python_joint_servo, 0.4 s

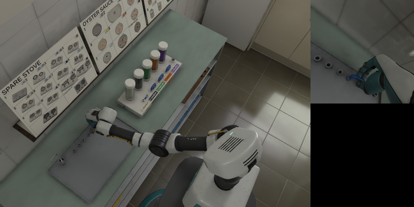R joints 45 -11 36 -18 -46 17, 669 -127 53, 0 0 -100, 100 -7 0, 5, tips 15 36 124, 24 56 126, 6 57 125, -9 40 61, -20 39 55. Torso joints 452. Base. Camera 113 361 1485, 20 -47 -86, -86 -51 8
arm.servo_j([0.777, -0.184, 0.636, -0.319, -0.796, 0.302])
arm.gripper.move(0.005)
arm.move_thumb(0.015, 0.036, 0.124)
arm.move_index(0.024, 0.056, 0.126)
arm.move_middle(0.006, 0.057, 0.125)
arm.move_ring(-0.009, 0.040, 0.061)
arm.move_little(-0.020, 0.039, 0.055)
torso.move(0.452)
base.move(0.000, 0.000, 0.000)

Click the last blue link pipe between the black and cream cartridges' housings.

arm.servo_j([0.669, -0.169, 0.987, -0.243, -1.023, 0.177])
arm.gripper.move(0.000)
arm.move_thumb(0.018, 0.060, 0.114)
arm.move_index(0.020, 0.041, 0.120)
arm.move_middle(0.005, 0.045, 0.119)
arm.move_ring(-0.010, 0.040, 0.058)
arm.move_little(-0.020, 0.039, 0.053)
